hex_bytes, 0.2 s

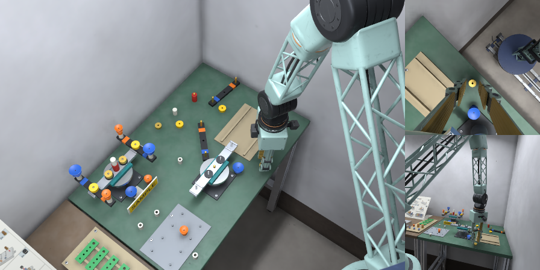R 196 1264 721, 0 100 0, 1 0 -100, 40. Base. Camera 1312, -1 84 55, 100 1 0

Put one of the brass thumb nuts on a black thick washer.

800800800800800800C64800800800
